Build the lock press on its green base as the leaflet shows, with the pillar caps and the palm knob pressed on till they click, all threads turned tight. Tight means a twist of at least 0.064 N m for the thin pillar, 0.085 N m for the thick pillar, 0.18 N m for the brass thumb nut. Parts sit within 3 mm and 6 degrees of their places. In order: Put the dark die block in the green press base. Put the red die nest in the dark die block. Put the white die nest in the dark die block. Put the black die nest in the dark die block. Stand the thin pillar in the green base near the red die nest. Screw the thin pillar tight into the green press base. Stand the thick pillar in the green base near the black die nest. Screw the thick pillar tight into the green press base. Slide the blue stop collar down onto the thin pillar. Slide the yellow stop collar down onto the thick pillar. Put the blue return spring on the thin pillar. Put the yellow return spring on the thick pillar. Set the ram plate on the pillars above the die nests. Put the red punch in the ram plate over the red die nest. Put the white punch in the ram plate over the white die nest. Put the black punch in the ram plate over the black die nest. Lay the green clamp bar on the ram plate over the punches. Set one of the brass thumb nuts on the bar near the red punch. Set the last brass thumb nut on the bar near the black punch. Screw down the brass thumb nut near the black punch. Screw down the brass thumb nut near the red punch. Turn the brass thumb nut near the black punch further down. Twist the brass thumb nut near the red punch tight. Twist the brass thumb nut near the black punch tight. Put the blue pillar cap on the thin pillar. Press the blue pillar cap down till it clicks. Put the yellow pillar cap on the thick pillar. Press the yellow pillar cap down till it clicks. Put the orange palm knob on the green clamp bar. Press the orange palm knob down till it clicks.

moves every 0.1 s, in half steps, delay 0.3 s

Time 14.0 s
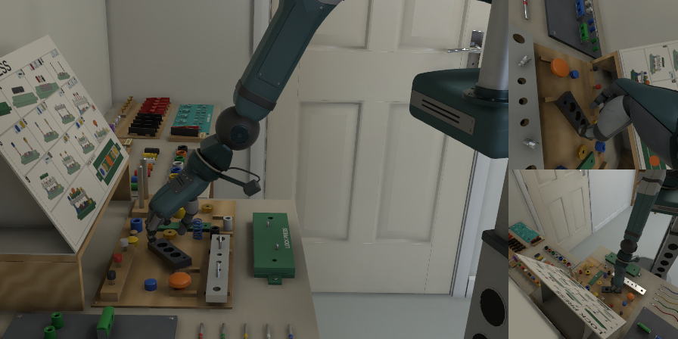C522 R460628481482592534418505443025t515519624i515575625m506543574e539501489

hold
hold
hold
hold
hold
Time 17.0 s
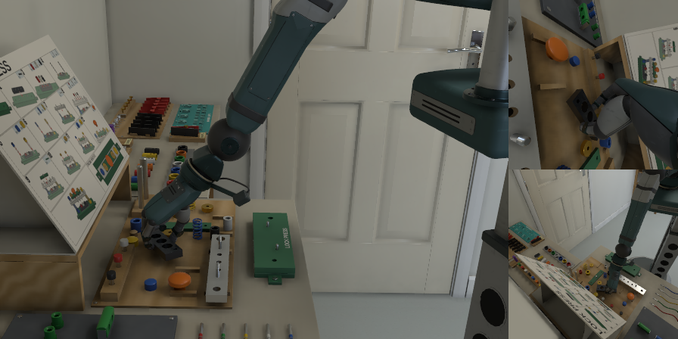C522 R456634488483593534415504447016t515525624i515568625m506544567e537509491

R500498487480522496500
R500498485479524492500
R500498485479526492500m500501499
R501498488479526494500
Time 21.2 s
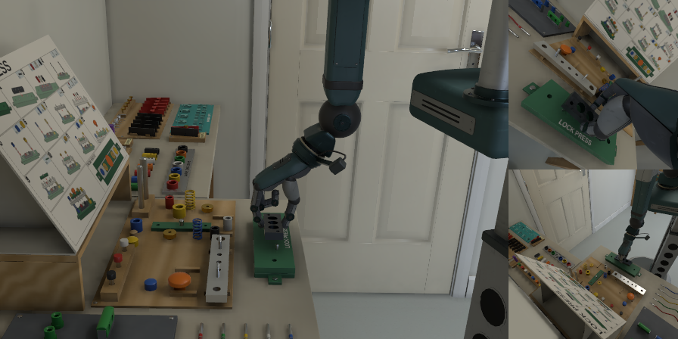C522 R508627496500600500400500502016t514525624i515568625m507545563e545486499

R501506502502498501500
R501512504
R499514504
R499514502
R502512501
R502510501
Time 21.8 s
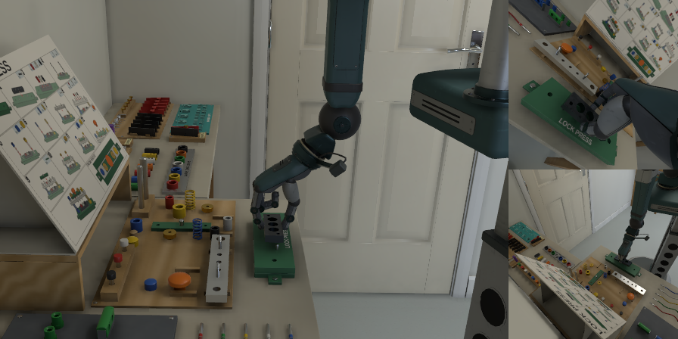C522 R508628496500600501400500501016t514525624i515568625m507545563e545488499

R500506500
hold
hold
R499500502t502518495i503483495
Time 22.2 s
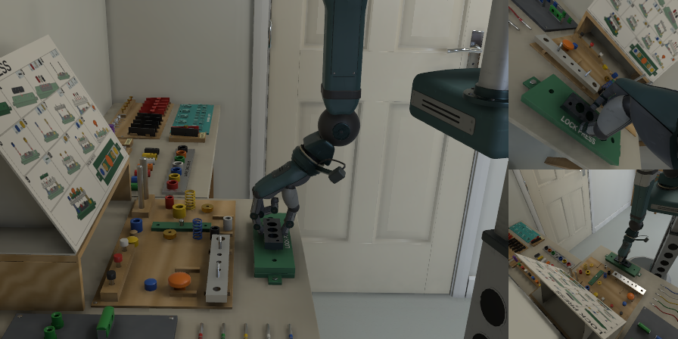C522 R508631497500600501400500501016t515525624i515567625m507545563e543491500

Rt501506499i501494499
Rt500499500i500501500
Rt499497500i499503500
Rt499495500i499505500
Rt500495500i500506500m500499505
Rt500497500m500498507
Ri501502500m500499509
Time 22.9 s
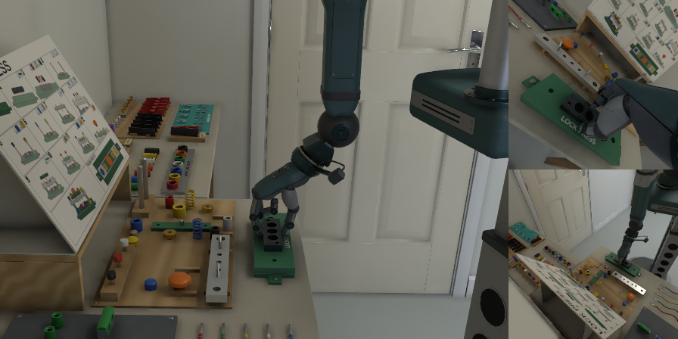C522 R508632497500600501400500501020t515522624i515569625m507545563e543491500

hold
Rm500501504
R500496500
R498474501
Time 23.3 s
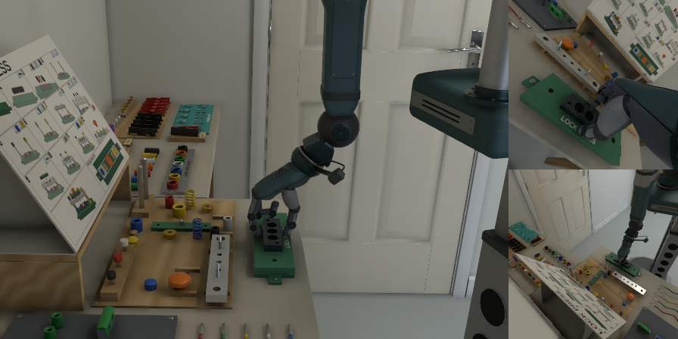C522 R508632497500600501400500501026t515518624i515575625m507543570e543491500

R491450508498504501500m500500501
R469446526493516502500
R447460545489526503500
R442486548489528503500
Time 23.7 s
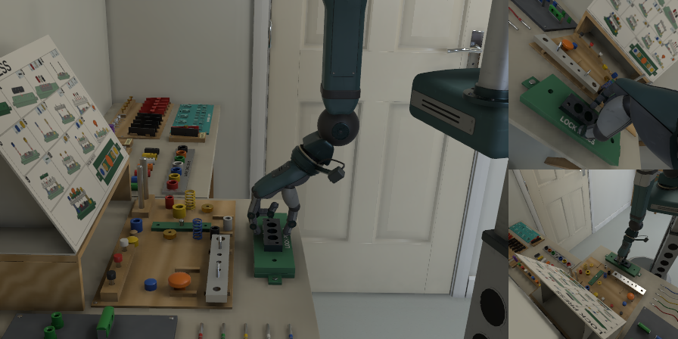C522 R508630497500600501400500501026t515518624i515575625m506544573e544489500

R451506540491522503500
R472510523495512503500
hold
hold
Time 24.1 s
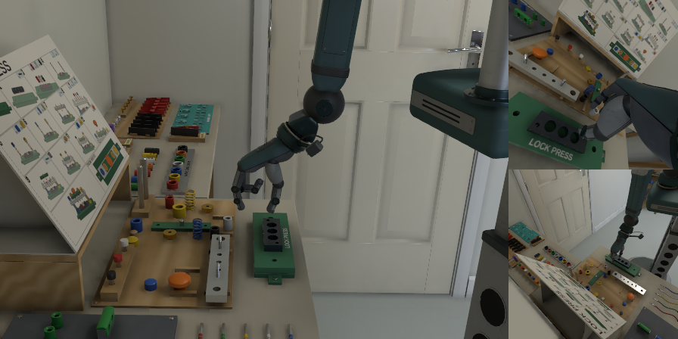C522 R499622504498600494401499517026t515518624i515575625m506544574e547483504

hold
hold
R486492513498508501500t501505500i500495500
R469484526493514502500
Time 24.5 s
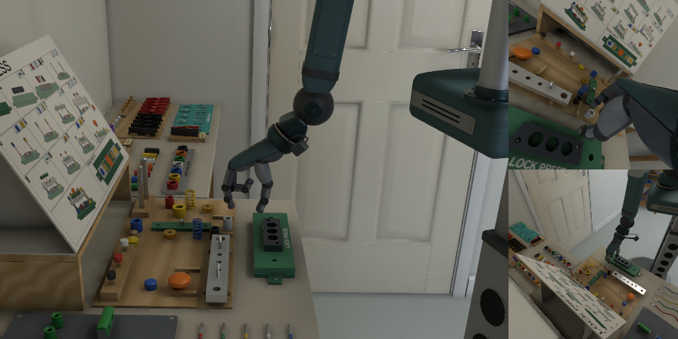C522 R495623506496600492402498522026t515518624i515575625m506544574e546486506

R450484542488522505500t500505500i499495500
R437490552486528506500t500504500i500495500
R428496560486530506500t500504500
R425498563485530508500t500502500
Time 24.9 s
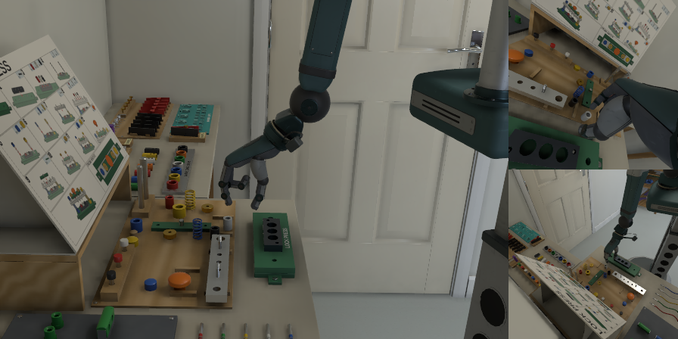C522 R492621509495599490404498527021t515521624i515572625m507544574e547485507

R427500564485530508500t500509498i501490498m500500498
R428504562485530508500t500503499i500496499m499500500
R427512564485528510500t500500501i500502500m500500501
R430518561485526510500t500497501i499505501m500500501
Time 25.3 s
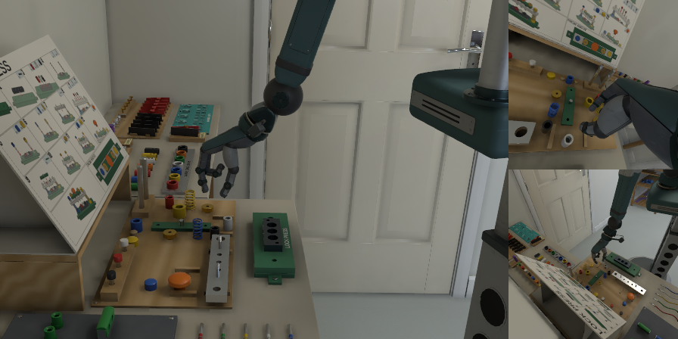C522 R477620520487597481412498547015t515525624i515567625m507544574e545489513

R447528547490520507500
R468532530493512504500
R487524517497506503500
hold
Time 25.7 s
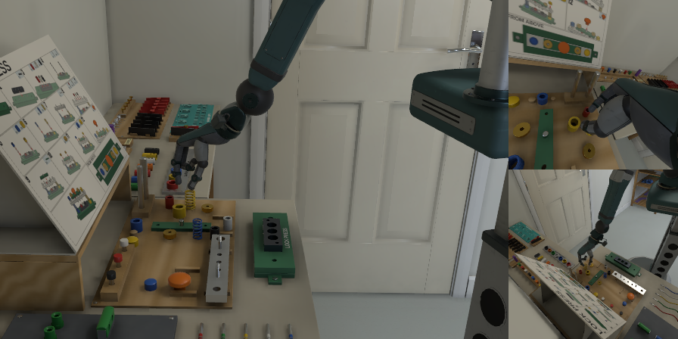C522 R463622531478594474422499562011t515528624i516564625m506544574e542499519

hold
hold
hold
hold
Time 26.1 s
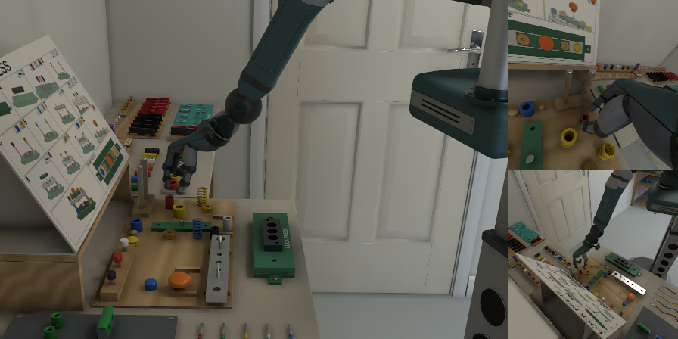C522 R456627536474592472427500568013t515527624i515566625m506544574e540506521

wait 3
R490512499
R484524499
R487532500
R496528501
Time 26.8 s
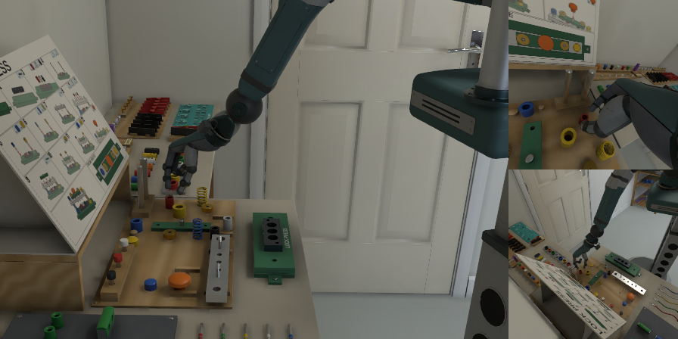C522 R456627537473592472427500568013t515527624i515566625m506544574e541506521

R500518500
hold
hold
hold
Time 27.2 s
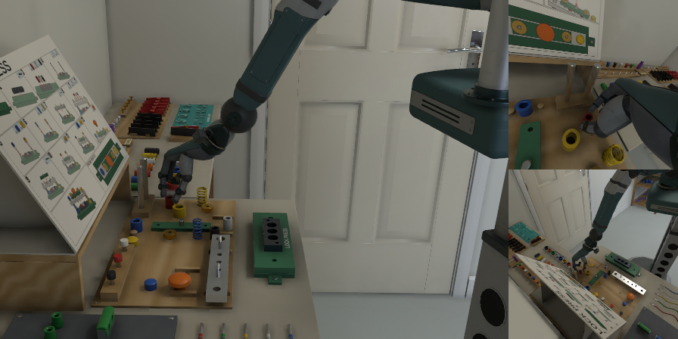C522 R454632536474592472427500568013t515527624i515566625m506544574e539512521

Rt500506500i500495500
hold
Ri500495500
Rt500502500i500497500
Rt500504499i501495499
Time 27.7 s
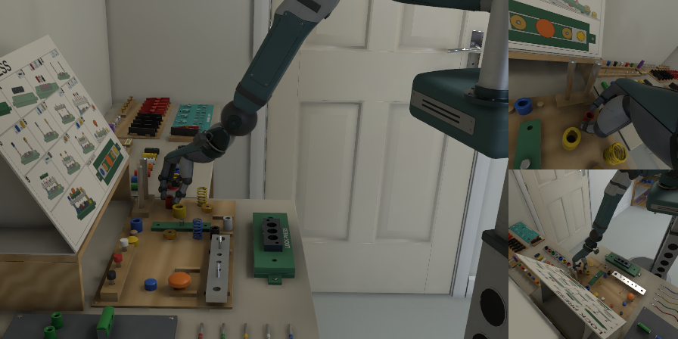C522 R454633536473592472427500568012t515528624i515566625m506544574e539513521

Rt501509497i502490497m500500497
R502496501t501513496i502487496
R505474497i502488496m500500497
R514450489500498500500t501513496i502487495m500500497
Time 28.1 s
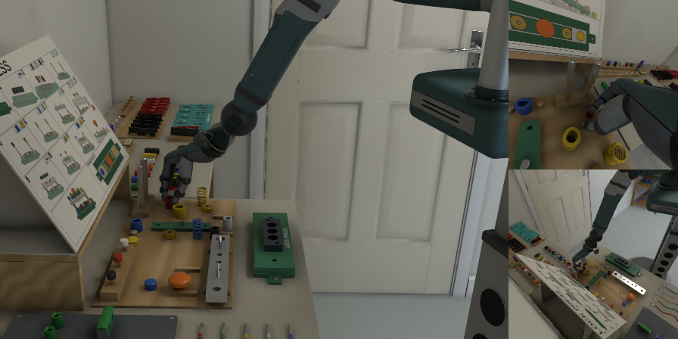C522 R454633536473592472427500568007t515531625i515562626m506544574e539513521

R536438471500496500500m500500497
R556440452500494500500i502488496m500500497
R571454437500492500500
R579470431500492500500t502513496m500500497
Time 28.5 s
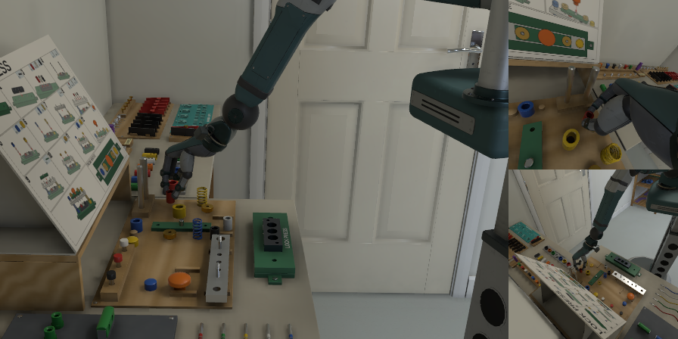C522 R455628536473592472427500568005t515532624i516561625m507544571e540508520

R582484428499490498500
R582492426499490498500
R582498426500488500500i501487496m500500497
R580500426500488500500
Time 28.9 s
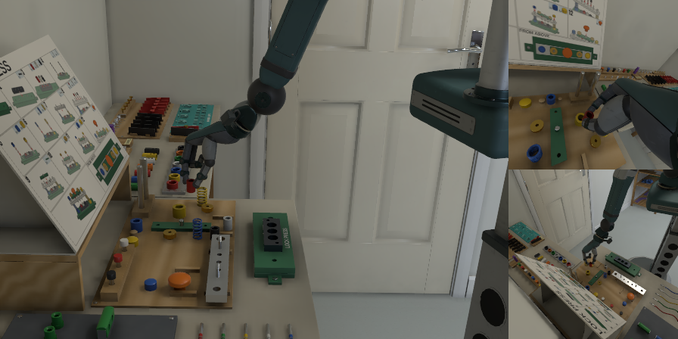C522 R469618524474592471423499564005t515533624i516561625m507544567e544492515

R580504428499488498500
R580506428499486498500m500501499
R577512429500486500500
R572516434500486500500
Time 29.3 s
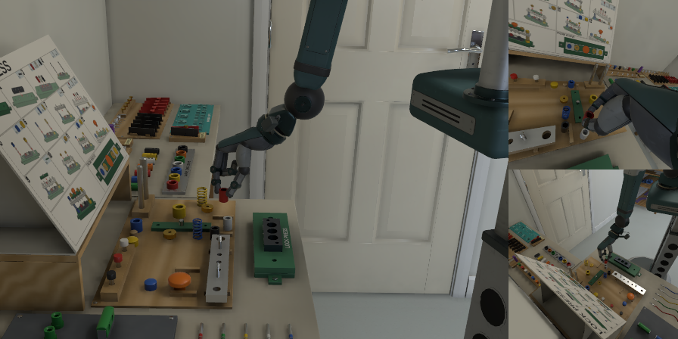C522 R487617510477592469419499558005t515533624i515561625m507544564e547485509

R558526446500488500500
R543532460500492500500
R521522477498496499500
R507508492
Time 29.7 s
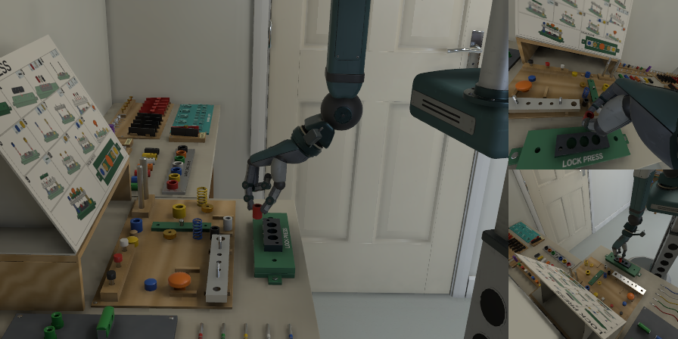C522 R503619496480592467413500550005t515533624i515561625m507545563e547484502

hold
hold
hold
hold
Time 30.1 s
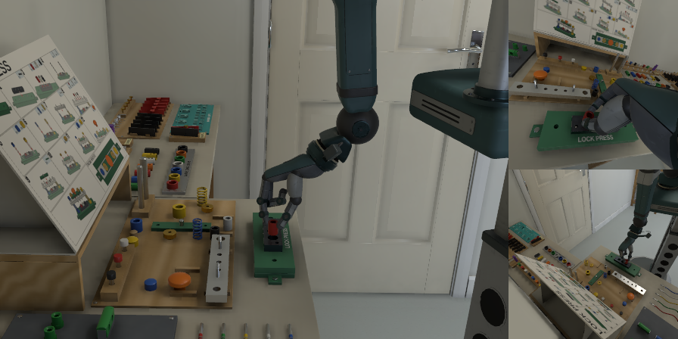C522 R509624491482592465411500546005t515533624i515561625m507545563e544488498

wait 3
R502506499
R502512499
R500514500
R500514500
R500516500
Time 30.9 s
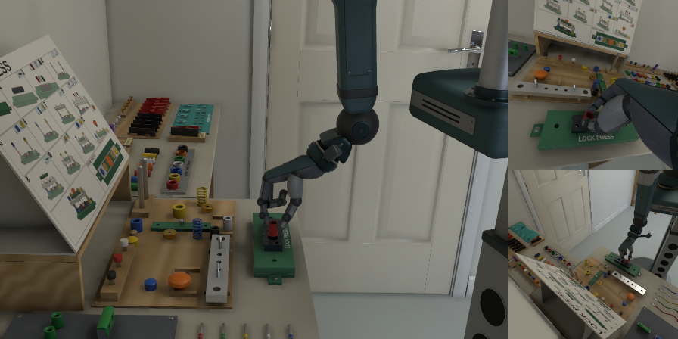C522 R509624490482592465411500546005t515533624i515561625m507545563e544489498

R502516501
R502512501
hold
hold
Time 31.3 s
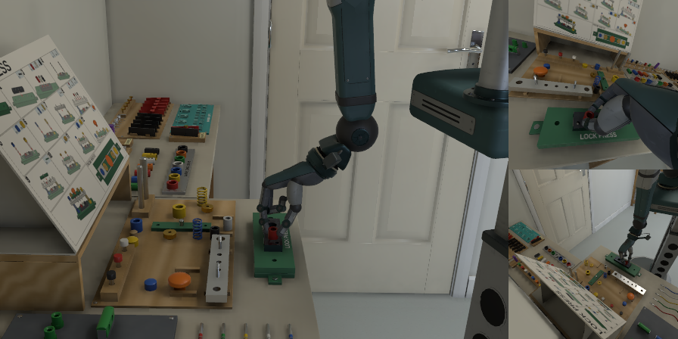C522 R509628490482592465411500546005t515533624i515561625m507545563e542492498

Rt502509498i502490497
Rt501503499i501497499
Rt500499500i500501500
Rt499497500i499503500
Rt499495500i499504500
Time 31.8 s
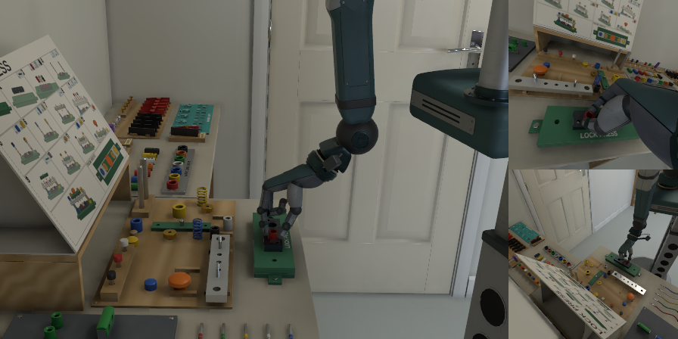C522 R509629490482592465411500546005t515533624i515561625m507545563e542493498

Rt500496500
Ri500504500
hold
Ri500504500
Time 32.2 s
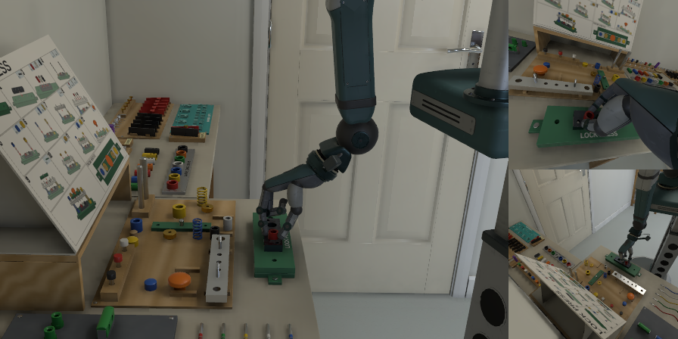C522 R509629490482592465411500546009t515530624i515563625m507545563e542493498

hold
R500498500
R498484499i499502501
R495470503502498499500m500500502
R485462514509494498500t500499500i500499500m500499505
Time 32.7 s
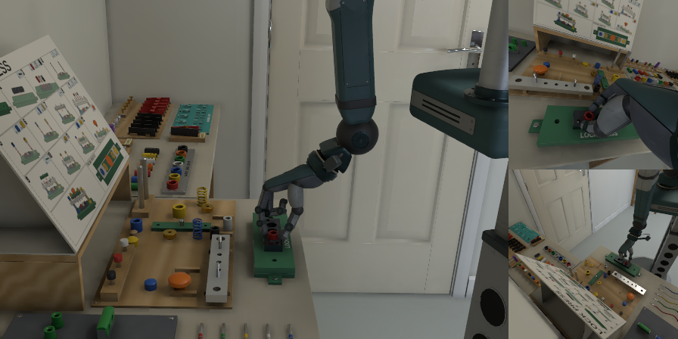C522 R509629490482592465411500546013t515528624i516567625m507545563e542493498

R474466524513490498500m500500506
R472486525514490496500m500500503
R477504520511492497500m500500502
R488508511m500500502
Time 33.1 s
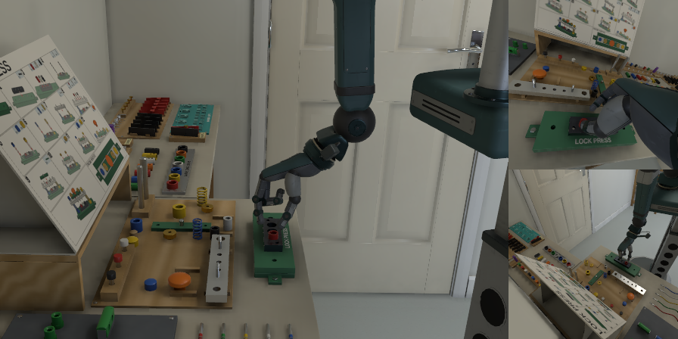C522 R507623492484593468410499544014t515527624i515568626m507544566e544488499

hold
Rm499500502
Rm499500502
Rm500499503
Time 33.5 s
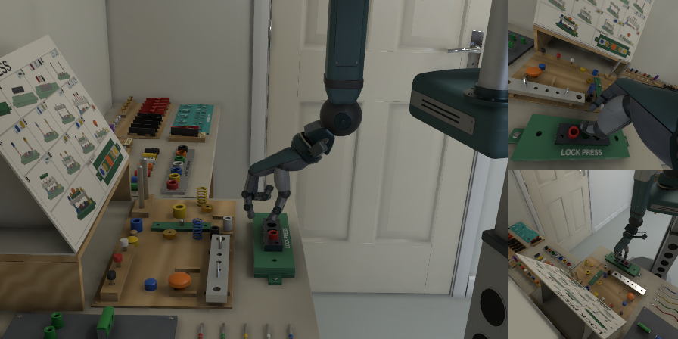C522 R503623496487596474408498539014t515527624i515568625m507544569e546486501

Rt500495501i500505501m500499507
Rt499484502i500517502m499501521
Rt500471501i503528501m498528545
Rt500467498i506530498m499553546
Rt501475497i505521497m500555530
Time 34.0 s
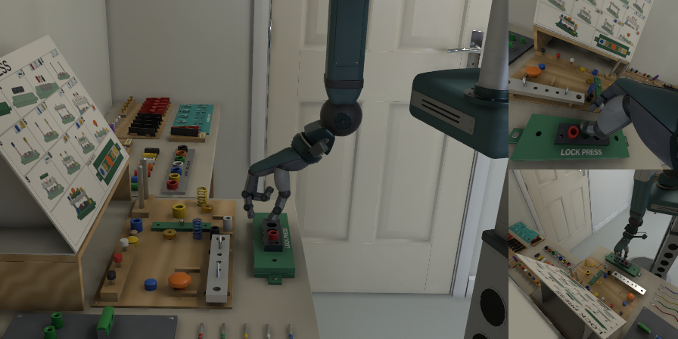C522 R503623496486596474408498540015t515526624i515569626m506543574e545486501

Ri506511497m502540508
Rt500495499m502519500
hold
hold
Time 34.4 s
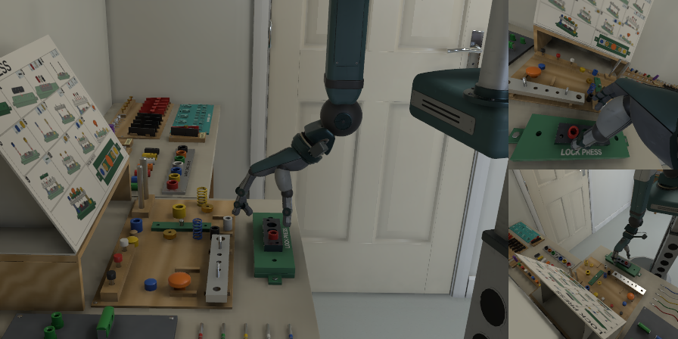C522 R503623496486596474408498540087t515493624i520602625m505587625e545486501

R499496502502498499500t500506501i500495500m500491500
R496490505t500511501i500491499m500487500
R491488508504496499500t500514501i500492499m500487500
R486490513507494498500t500513500m500487500
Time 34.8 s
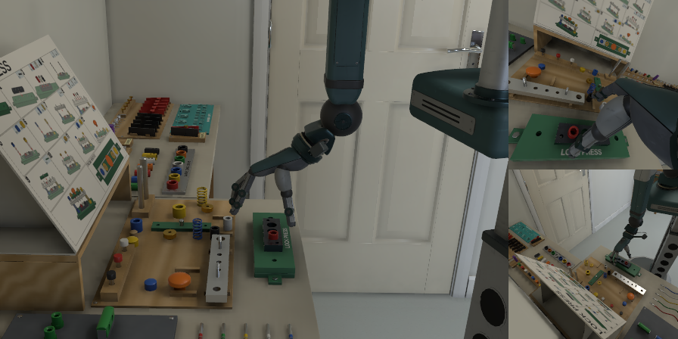C522 R503623496486596474408498540096t515488623i523602626m507606625e545486501

R483492516509494497500t500512500i501492499m500488500
R480494519509492497500t500513500i501488500m500488500
R477496520511492497500t500513500i500488500m500488500
R477496520511490497500t500511500i500488500m500488500
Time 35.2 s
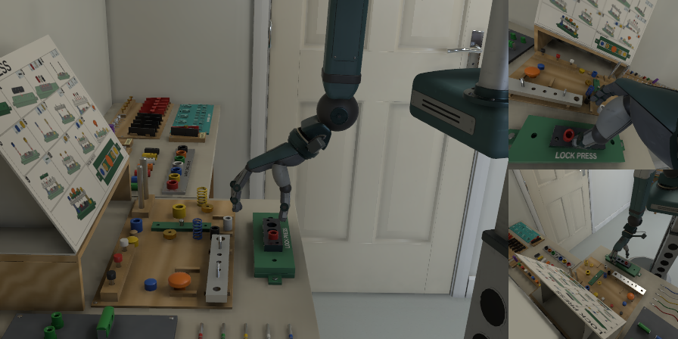C522 R501621497488597477407498537074t515502624i523591625m507591625e547484502

R477496520511490497500t500510500i500488500m500489500
R479498521509490497500t500509500i500493500m500495500
R479500523509490497500t500502500i500495500m500496500
R479502523509490497500t500503500i500497500
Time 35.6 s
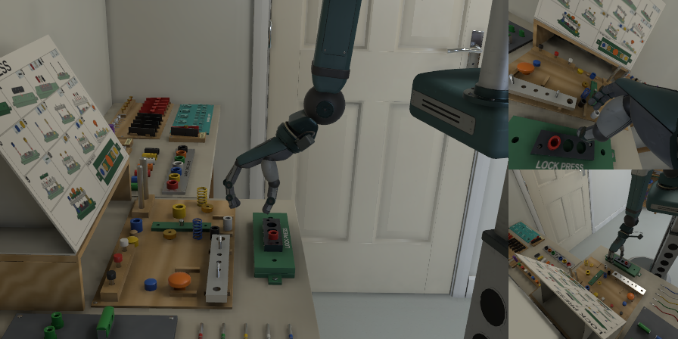C522 R497620502492598483405497531045t515517624i524578625m506576625e547483504

R479504521509490497500
R477506520509490497500t500507498i499496499m500497499
R479510521509490497500t500502500i500499500m500499500
R482514520509490497500m500501500
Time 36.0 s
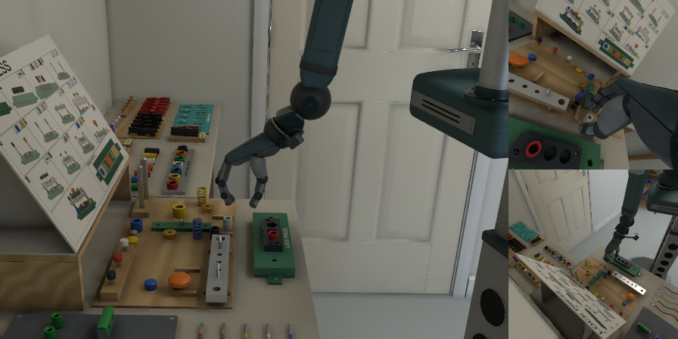C522 R492620506496599490403498524031t515523624i524570625m506569625e547484506

R485518516507492498500t500498501
R488522511505494497500i500501500
R494520507
R497514503502498501500
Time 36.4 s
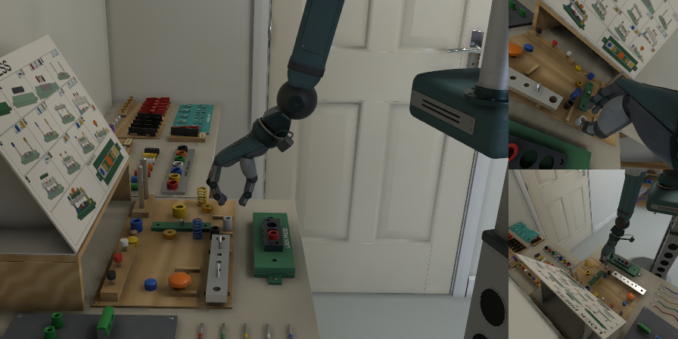C522 R488622511499600497401500516026t515526624i524567625m506567625e546486508

R500508500
hold
hold
hold
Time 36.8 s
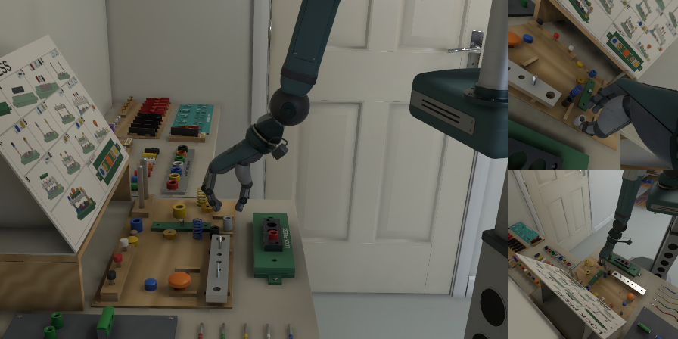C522 R486626513500600500401500514028t515526624i524568625m506569625e544490508

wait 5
R502514501
R501526502
R501532502
R500528500
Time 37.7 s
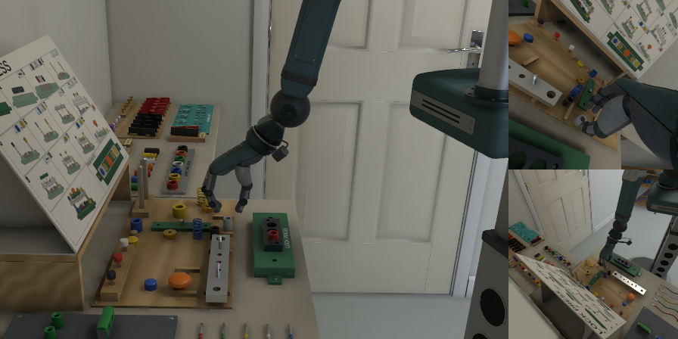C522 R486627512500600500401500513028t515525624i524568625m506569625e544491508

R502518499
R500506500
hold
hold
